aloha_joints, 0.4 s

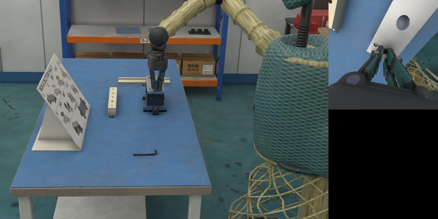R joints 128 43 55 118 -69 -72 -54, 635 -156 134, 1 0 -100, -88 -47 -1, 12. Torso joints 518. Base. Camera 320 1801 922, 13 -90 -42, -99 -15 3
[2.240, 0.751, 0.965, 2.066, -1.199, -1.259, -0.945, 0.11, 0.518, 0.000, 0.000, 0.000]

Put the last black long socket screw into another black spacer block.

[2.308, 0.692, 0.862, 2.038, -1.145, -1.191, -0.140, 0.00, 0.518, 0.000, 0.000, 0.000]
